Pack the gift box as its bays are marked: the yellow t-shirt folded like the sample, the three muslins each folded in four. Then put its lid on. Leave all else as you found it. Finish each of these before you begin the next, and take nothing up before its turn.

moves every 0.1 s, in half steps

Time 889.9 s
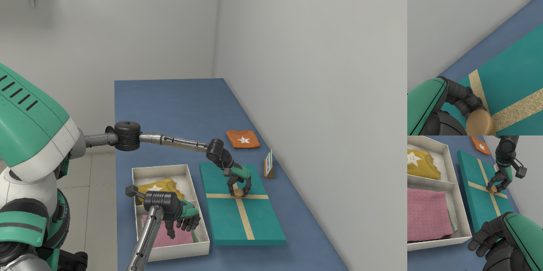C531 R490692437500600500545500589028t515525624i521568625m504568625r488568622l473570610e460658333 L545720518501600500403501477022t514475624i527436626m507439625r490457556l478458551e438675533

L496468500
L498468499
L498468499
L498478499t507462484i493524490
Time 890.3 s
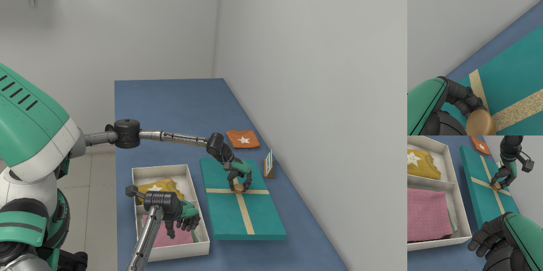C531 R490692437500600500545500589028t515525624i521568625m504568625r488568622l473570610e460658333 L544714518501600500403501477022t514475624i527436626m507439625r490457556l478458551e438673534

hold
hold
Lt508462484i492525489
hold
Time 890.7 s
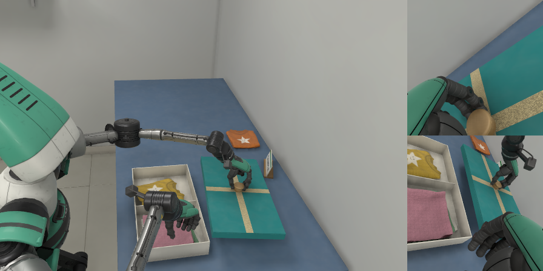C531 R490692437500600500545500589028t515525624i521568625m504568625r488568622l473570610e460658333 L544713518501600500403501477021t514475624i529437626m507440625r490457556l478458551e437673534

L492496498501498498500i490526488
L477494497501496498500i486526488m499513493
L466492496502494496500
L461492497504492497500i498528488m499511494e472494531
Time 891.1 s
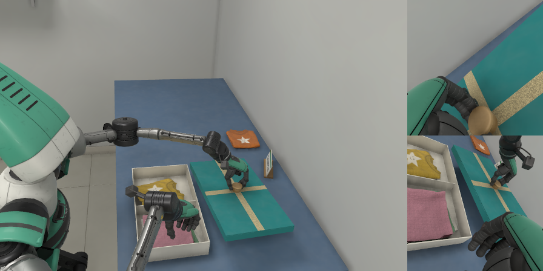C531 R490692436500600500545500589028t515525624i521568625m504568625r488568622l473570610e460658333 L541713517502600501403502475019t521473623i520434626m506445623r490457556l478458551e435673537

L462492495504492497500t498464485m499509495
L463490496502494496500
L462492495502494496500t495465486m500507496
L463492496504494497500
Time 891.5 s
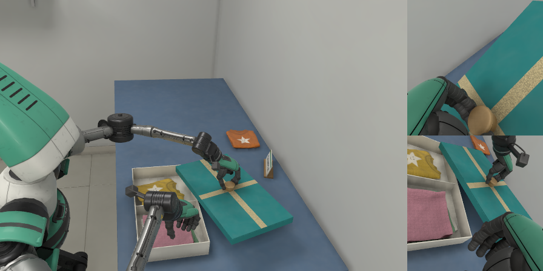C531 R490692436500600500545500589028t515525624i521568625m504568625r488568622l473570610e460658333 L533711517505600503405506470018t524473623i517434625m506446623r490457556l478458551e429673543

L462492495503492499500t493465485
L463492496503492499500
L462492495t493465485
L460496495501498498500
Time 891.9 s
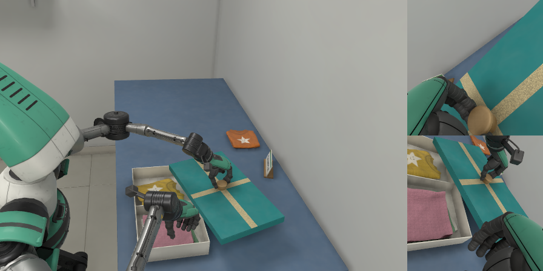C531 R490692437500600500545500589028t515525624i521568625m504568625r488568622l473570610e460658333 L525710516506600506406507466018t521473623i517434626m505445623r490457556l478458551e425673546

L457498495t492465485
L457500495
L460500495
L460500495t494466486i502529488m500510495e475492516
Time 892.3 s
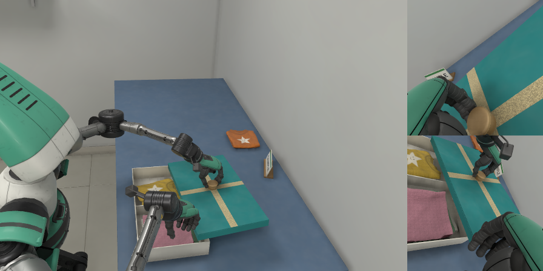C531 R490692437500600500545500589028t515525624i521568625m504568625r488568622l473570610e460658333 L517710515507600506407508465019t515472623i517434626m506443624r490457556l478458551e419673550

L458500494m500512494
L458498494
L457500495t507466486i490528488m499513494
L459500496t517469487i489521493m499514493
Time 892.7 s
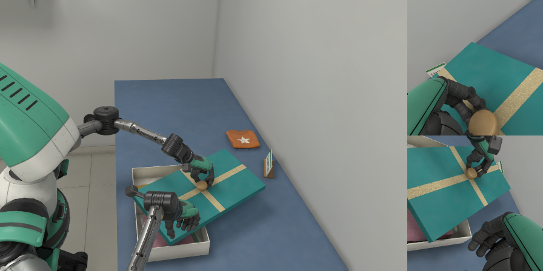C531 R490692437500600500545500589028t515525624i521568625m504568625r488568622l473570610e460658333 L509711514507600506407508465000t502456617i527449622m506449622r490457556l478458551e414672554

L458500494t516476490m499514493
L458502494t513478490i499501502m499518491
L459502496t507514507i503485508m501501500r500503510l501503509
L472502497t506509507i503489507m501505500
